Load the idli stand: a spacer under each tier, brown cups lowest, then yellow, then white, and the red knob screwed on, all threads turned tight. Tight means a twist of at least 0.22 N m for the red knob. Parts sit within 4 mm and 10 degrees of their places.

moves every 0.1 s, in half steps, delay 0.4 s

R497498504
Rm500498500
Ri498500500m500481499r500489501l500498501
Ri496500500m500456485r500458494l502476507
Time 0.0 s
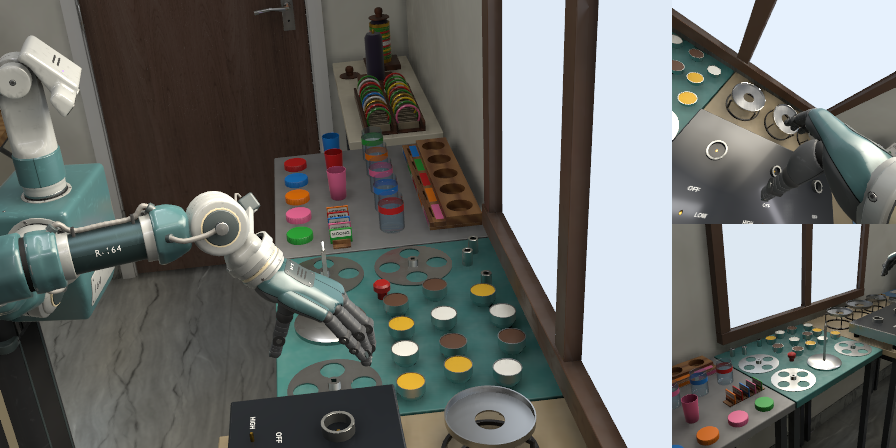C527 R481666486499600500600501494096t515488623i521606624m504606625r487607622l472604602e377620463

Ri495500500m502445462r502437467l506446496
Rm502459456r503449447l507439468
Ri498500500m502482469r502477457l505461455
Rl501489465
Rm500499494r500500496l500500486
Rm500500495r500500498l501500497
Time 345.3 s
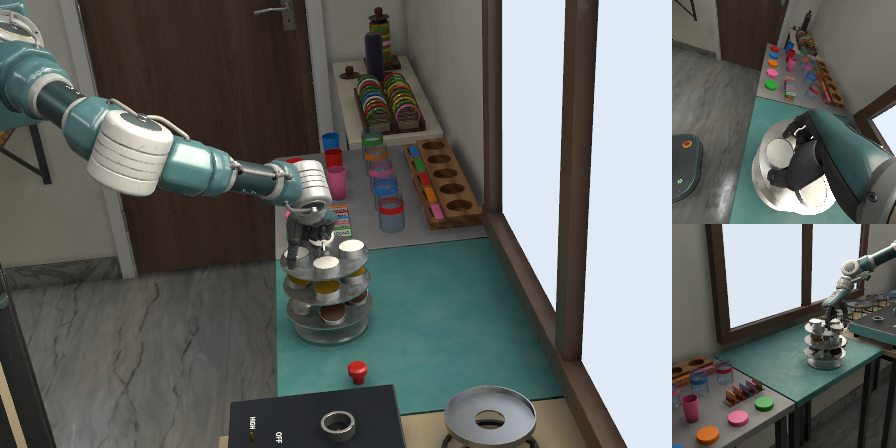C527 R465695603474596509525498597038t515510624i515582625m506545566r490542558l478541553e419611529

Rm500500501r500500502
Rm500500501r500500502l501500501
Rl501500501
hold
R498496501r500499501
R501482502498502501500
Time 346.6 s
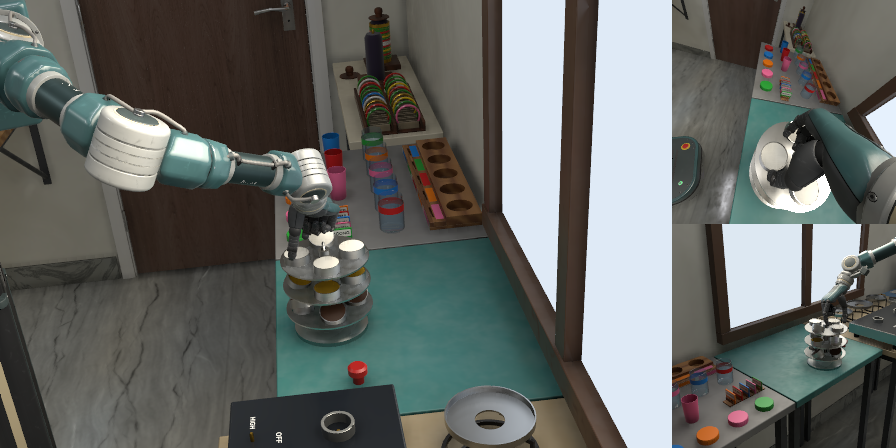C527 R466689603473596509533500594039t515510624i515583625m506544574r490540566l479539559e418607528

R511486517501550502500
R510490519500550500500
R510492519500550500500e498516501
R511496521503552501500e496532502
R515502524503556501500
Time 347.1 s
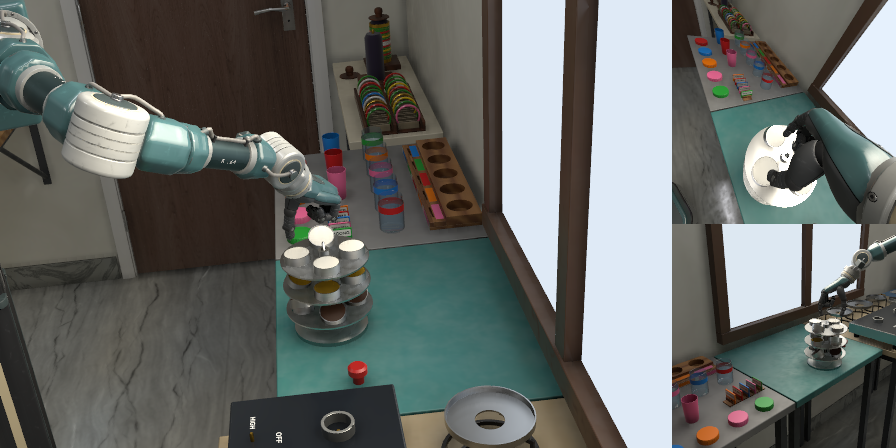C527 R470682605480596522575500567039t515510624i515583625m506544574r490540566l479539559e414601523

R516506526502552499500
R512508523501540497500
R506508515500526500500
R501506506500514500500
R496504502500506500500
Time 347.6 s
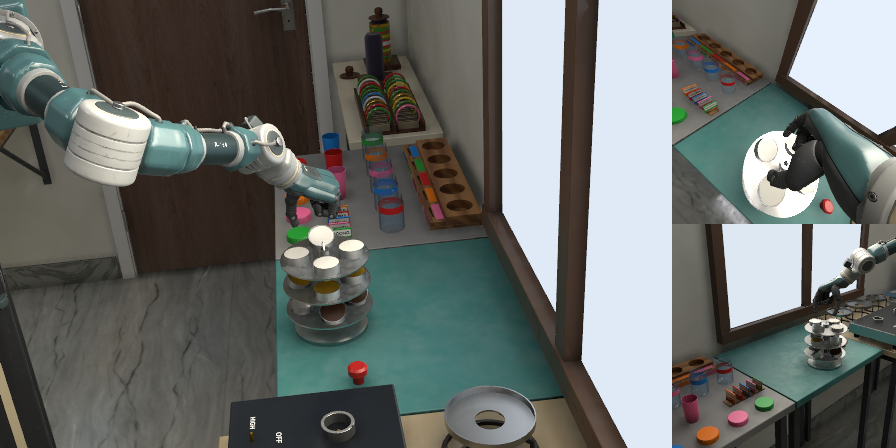C527 R474681610490595529596501529039t515510624i515583625m506544574r490540566l479539559e414605524

hold
R496498502
hold
hold
hold
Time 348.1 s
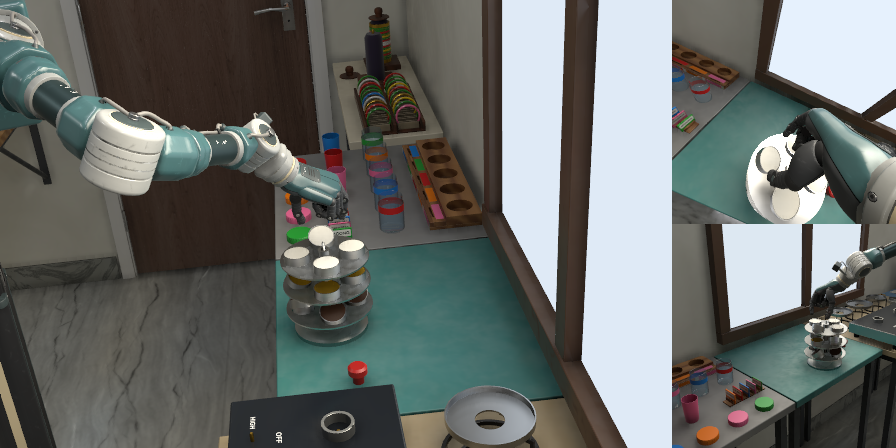C527 R476683613497595531600500507039t515510624i515583625m506544574r490540566l479539559e417609527

R498500501
R496506502
R495510503
R496510505
R497510504
R496510505
R495512503
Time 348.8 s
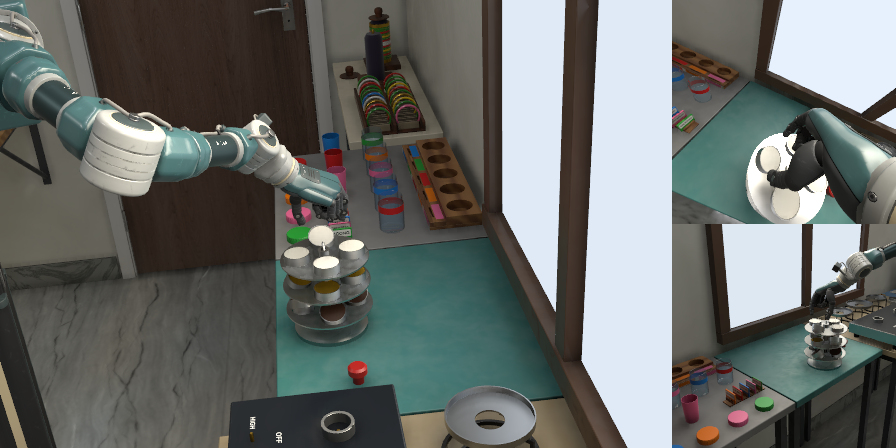C527 R476684613497595531600500507039t515510624i515583625m506544574r490540566l479539559e417610527

R496510505
R497510504
R497510504
R496510502
R496510502
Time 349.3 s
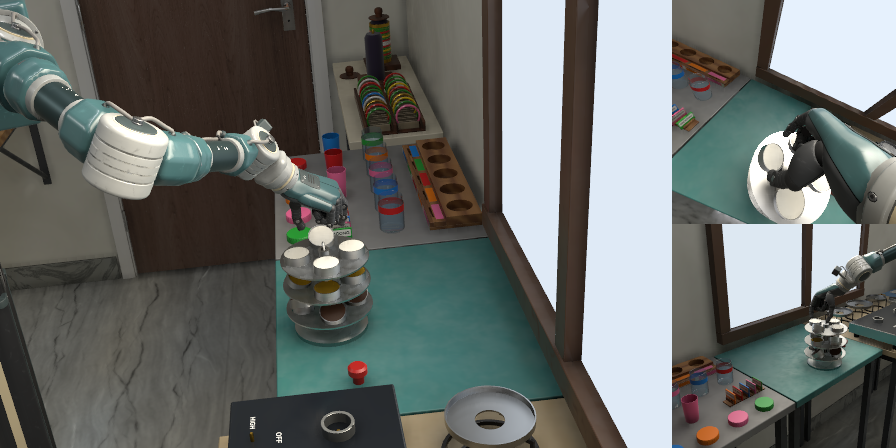C527 R476687614497595531600500507039t515510624i515583625m506544574r490540566l479539559e417611528

R497510504
R497512504
R496510505
R497510504
R497510504
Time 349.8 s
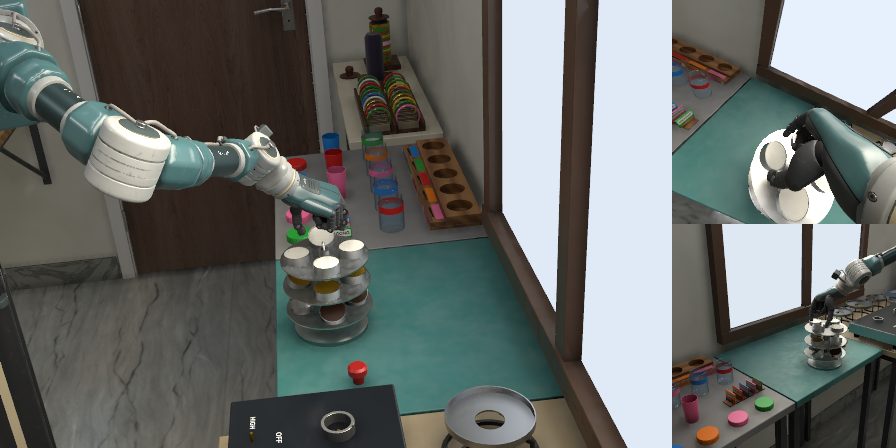C527 R476690614497595531600500507039t515510624i515583625m506544574r490540566l479539559e418613529

R497510504
R496508505
hold
hold
Rt500502500i500498500
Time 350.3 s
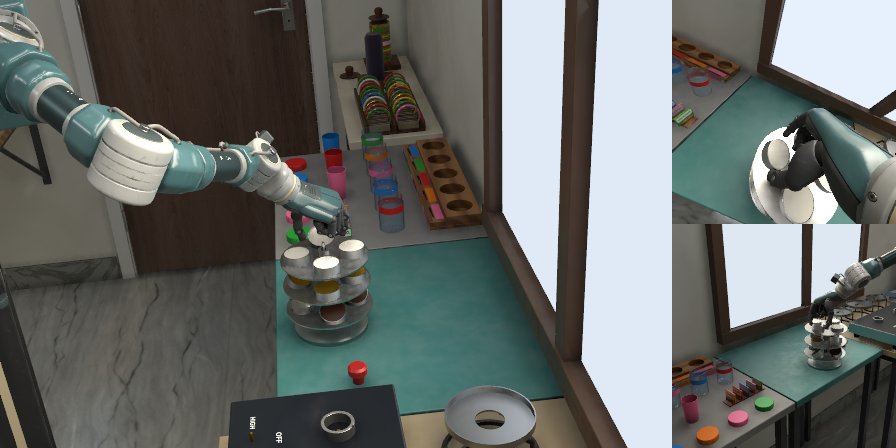C527 R476693615497595531600500507039t515510624i515583625m506544574r490540566l479539559e418614530

Rt500505500i500495500
Ri500495500
Rt500505500i500495500
Rt500504500i500495500
Rt500504500i500495500
Rt500499500i500499500
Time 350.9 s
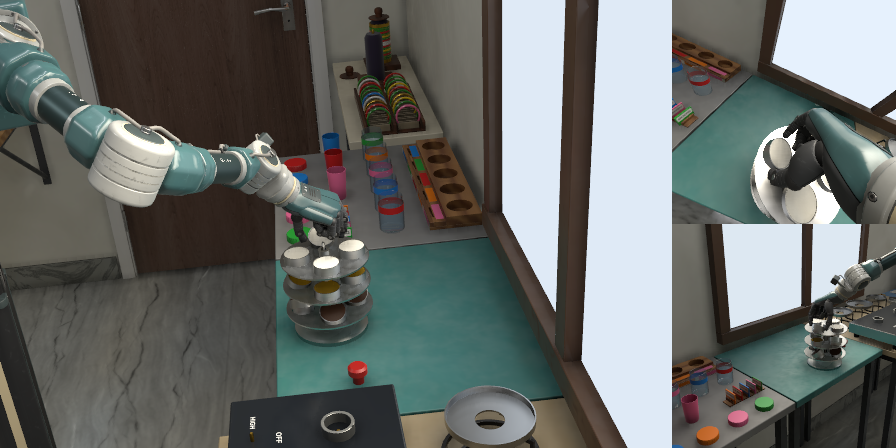C527 R476693615497595531600500507034t515513624i515580625m506544574r490540566l479539559e418615530

Rt500504500i500496500m500500499r500500499
Rt501509499i501492499m500500497r500500497l500500498
Rt501512499i501490499
Ri501490498m500500497r500500497l501500497
Rt501513498i501488498m500500497r500500497
Rm500500497l501501498
Rm500500497r500500497l500500498
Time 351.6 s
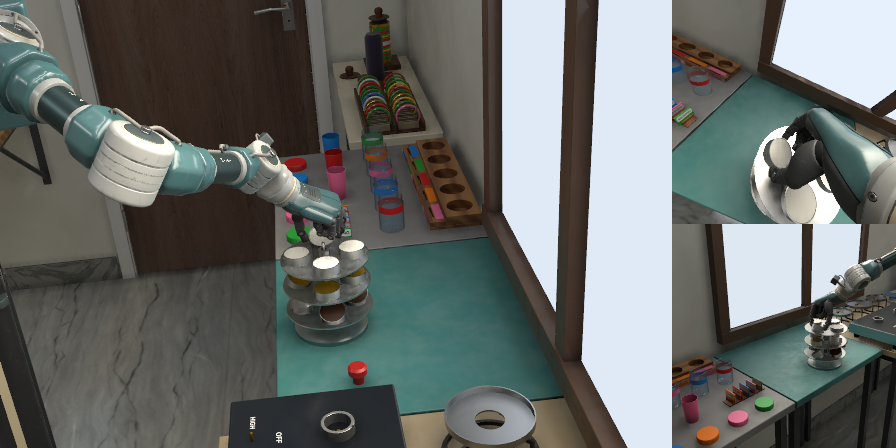C527 R476693615497595531600500507029t515515624i515576625m506544573r490540565l479539559e418615530

Rm500500497l500500498
Rm500500497r500501497l500500498
hold
Rt500512498m500500497r500501498l500501498
hold
hold
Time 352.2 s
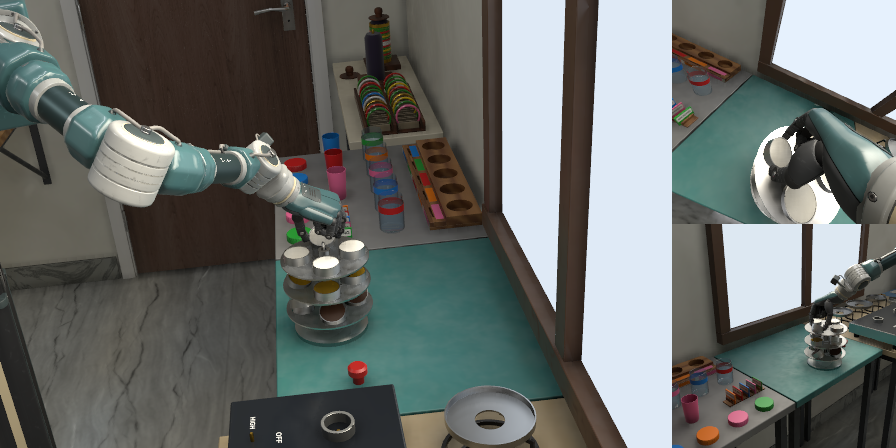C527 R476693615497595531600500507028t515516624i515575625m506544567r490540560l479540554e418615530

R498492501496500500500m500501499r500501499l500501499
R497484504490500498500
R497480506486500498500
R497482508481500499500r500501499
R497484508478500498500
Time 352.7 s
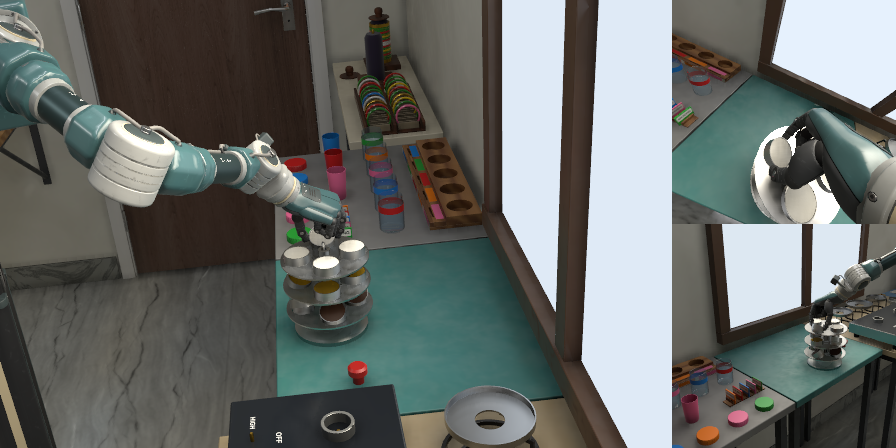C527 R476693615497595531600500507028t515516624i515575625m506544563r490541557l478541552e418615530

R497486508478500496500e521496523
R497488508476500497500e525492525
R498490510476500497500
R497494508476500497500
R497496508476500497500
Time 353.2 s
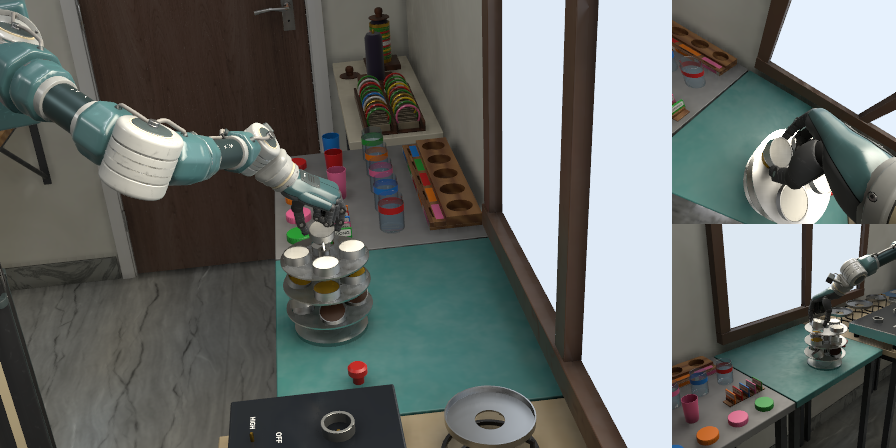C527 R476690616499599517600500507029t514516624i515575625m506545563r490542556l478542551e421614533

R497498508477500499500
R497498508478500498500
R497500506483500498500
R496498505487500498500
hold
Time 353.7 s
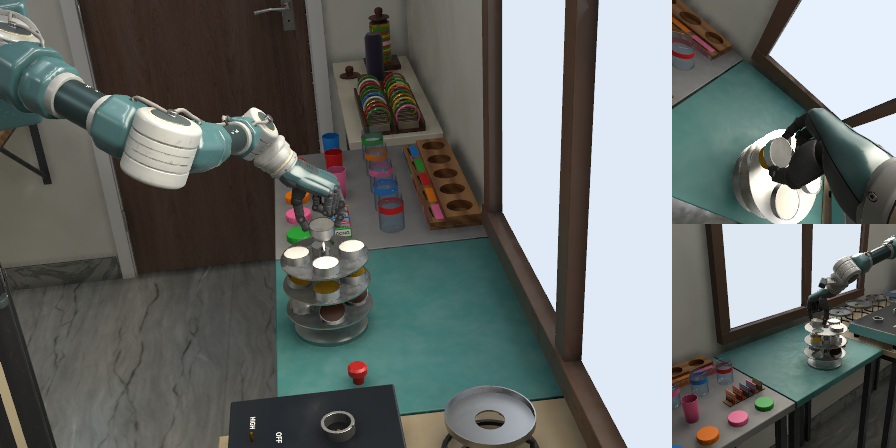C527 R476688617501600497600499507029t514516624i515575625m506545563r490542556l478542551e427614540

R499498503497500499500
hold
hold
hold
hold
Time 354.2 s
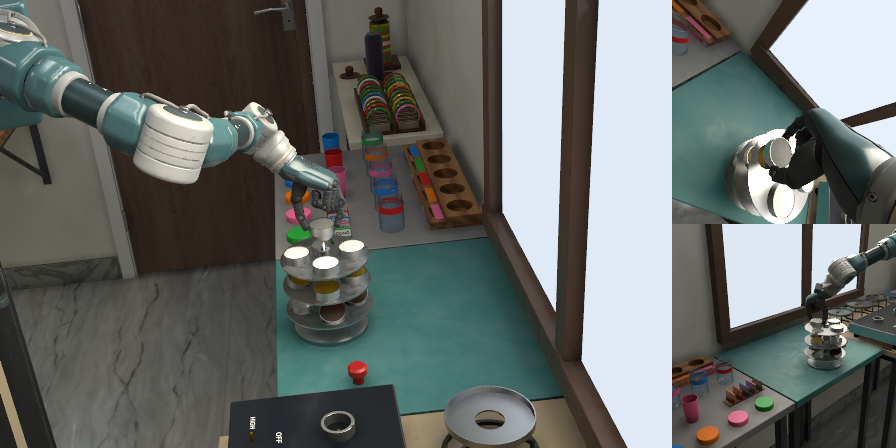C527 R476688617502599486600499507029t515516624i515575625m506545563r490542556l478542551e430615545

hold
R496500500
R493504499499500503500
R492506497
R493508499
R495508498
R496510500
R496510500
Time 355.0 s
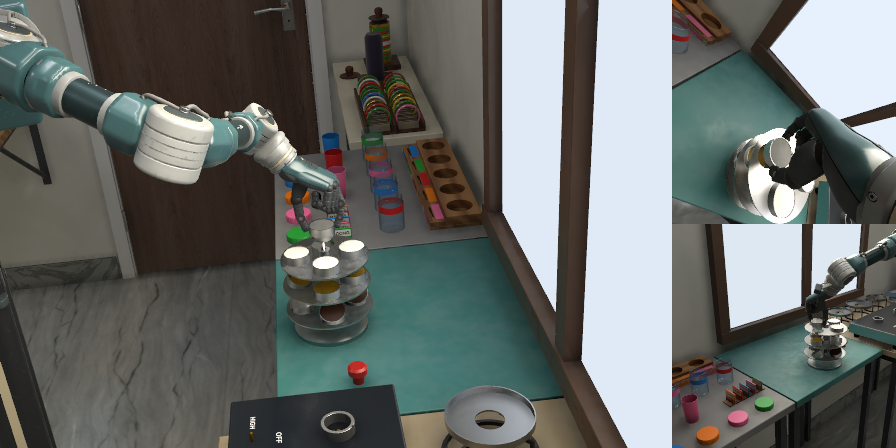C527 R476689617501599485600500507029t515516624i515575625m506545563r490542556l478542551e430615546

R496510502
R496508502
R496508502
R496508500
R494508501
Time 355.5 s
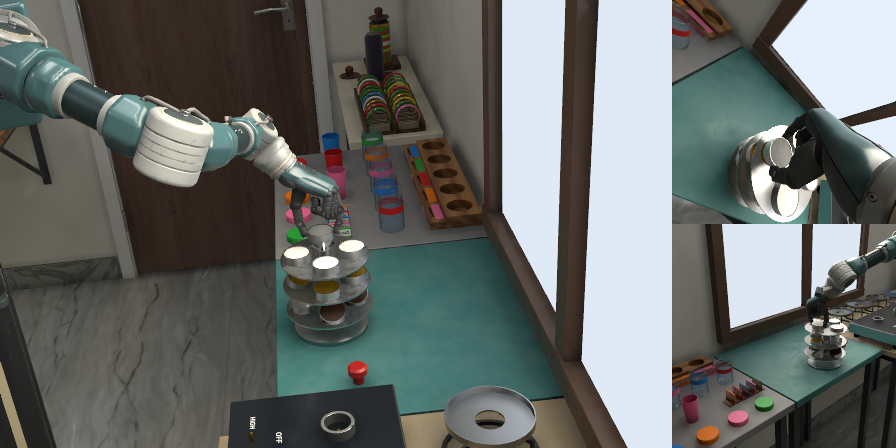C527 R475692617501599485600500507029t515516624i515575625m506545563r490542556l478542551e430616546

R494506501t501506499i501494499
R494502501t499500500i500499500
Rt500499500i500501500
Rt500499500i500502500
Rt500498500i500502500
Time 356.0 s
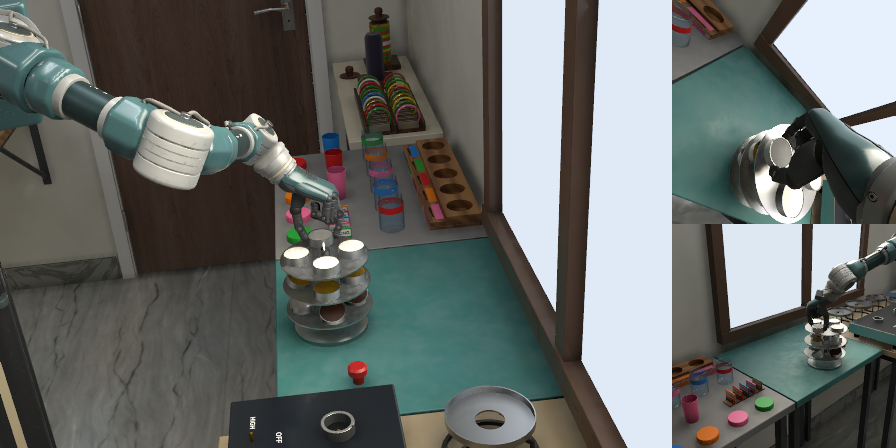C527 R475694617501599485600500507029t515516624i515575625m506545563r490542556l478542551e430617546

Rt500497500i500503500
Rt500495500i500506500m500499504r500500503l500499503
Rm500499506r500499504
Rt501498500m500500506r500498508l501498506
Rm500500506l500499503
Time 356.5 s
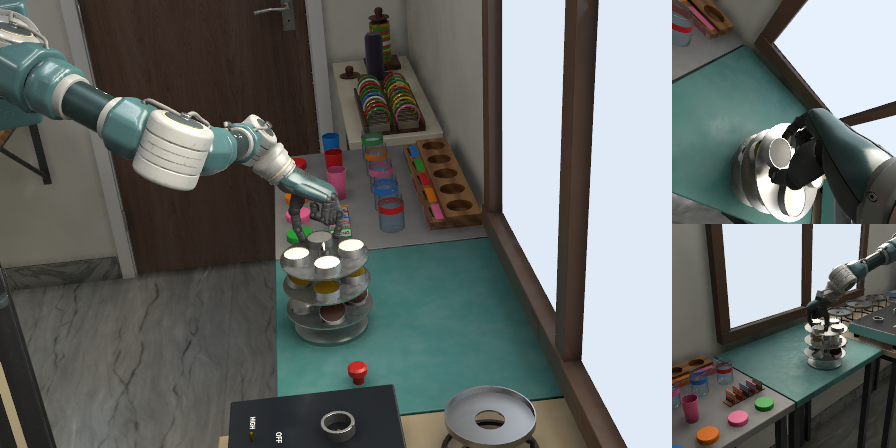C527 R474694617501599485600500507032t514514624i515578625m506545563r490542556l478542551e430618546

Rm500500505l500500503
Rm500500504r500500502l500500502
Rr500500502
Rl501499502
hold
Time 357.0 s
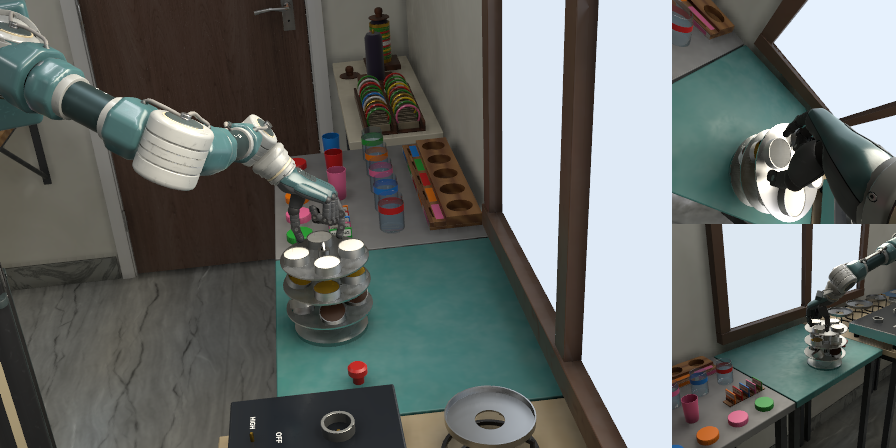C527 R475694617501599485600500507039t515510624i515583625m506544571r490540564l478540556e430618546

hold
R496484497502496499500
R498472492504490498500t500503500i500497500
R502464486507476501500t500509500i500491500
R501468481510462502500t500512500i500488500
R503472476514448504500t500507500i500493500e463456434
R501478472514442506500t500503500i500496500r500500499e463450438
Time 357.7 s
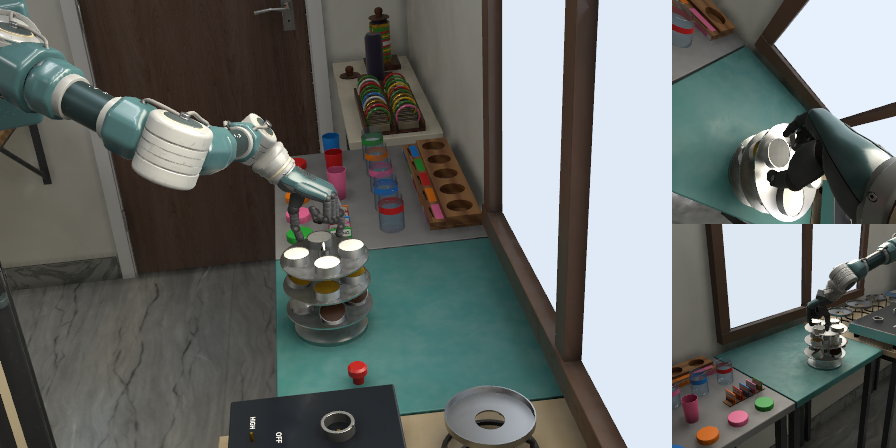C527 R475692616501599486600500509039t515510624i515583625m506544574r490540566l479539559e429617546

R502480470515440508500t500499500i500498500r499500500
R505482470515440510500t500503500i500497500
R507486471514446509500t499500500i500499500
R508490473511454508500t500505499i500494499r500500499l500500499
R504498478507464505500t500502500i500499500r501500500l500500501
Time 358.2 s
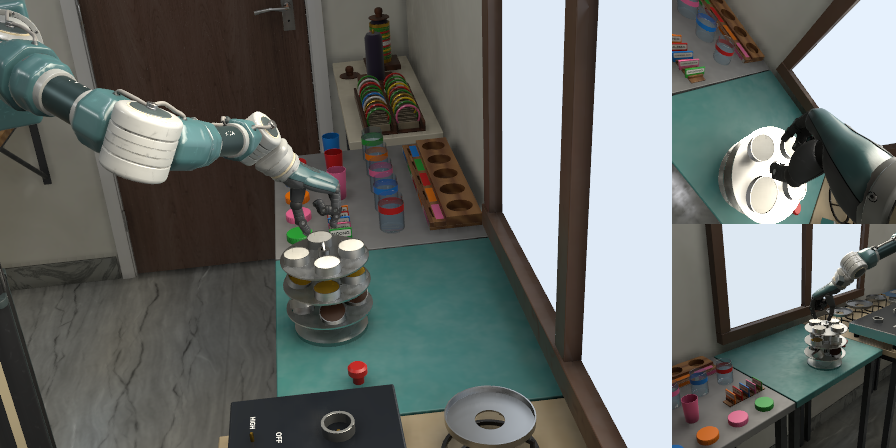C527 R475686611502600496589500546023t515520624i515572625m506544574r490540566l479539559e422608532

R502502486505474504500t500503500i500497500l501500500
R497504495504484503500t500500501i500503500l500500501
R497502499i500501500
R496500500501496502500
hold
